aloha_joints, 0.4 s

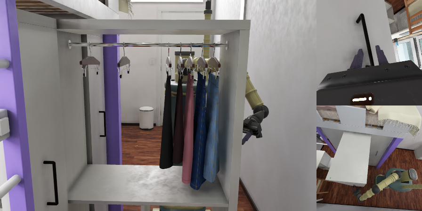R joints -34 80 5 62 100 -65 -42, 682 222 953, 59 -63 -51, 73 68 1, 37. Torso joints 852. Camera 1953 -124 1381, -98 -3 -20, -3 100 1
[-0.593, 1.402, 0.087, 1.087, 1.749, -1.137, -0.731, 0.34, 0.852]

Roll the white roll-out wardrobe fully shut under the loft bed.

[-0.584, 1.409, 0.081, 1.087, 1.737, -1.122, -0.725, 0.34, 0.852]
